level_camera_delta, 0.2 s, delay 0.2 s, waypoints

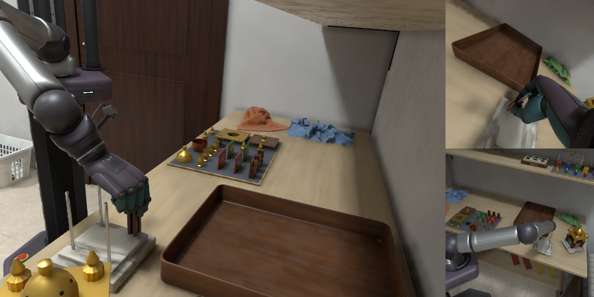R -155 370 559, 6 99 15, 94 -1 -33, 5, tips 16 33 124, 16 62 125, 7 45 63, -10 43 56, -22 42 51. Camera 472, 3 37 93, 100 -8 0

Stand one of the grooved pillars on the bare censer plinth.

R501510500500500500495t502517494i502485495m500500500r500500500l501499501
